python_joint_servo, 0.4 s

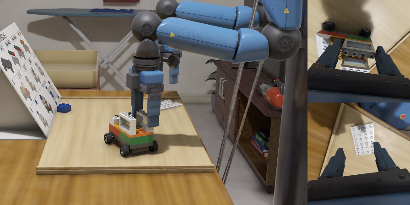R joints 1 -26 124 0 -98 -38, 274 -219 104, -1 0 -100, -60 80 0, 62. L joints -4 -11 112 0 -101 28, 368 195 100, 0 0 -100, -40 92 0, 74. Torso joints 799. Base. Camera 450 1410 482, -8 -96 -27, -100 8 2
right.servo_j([0.017, -0.454, 2.162, -0.002, -1.712, -0.664])
right.gripper.move(0.062)
left.servo_j([-0.077, -0.190, 1.951, -0.005, -1.758, 0.490])
left.gripper.move(0.074)
torso.move(0.799)
base.move(0.000, 0.000, 0.000)

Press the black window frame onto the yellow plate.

right.servo_j([0.016, -0.453, 2.160, -0.002, -1.712, -0.663])
left.servo_j([-0.078, -0.184, 1.994, -0.004, -1.807, 0.487])
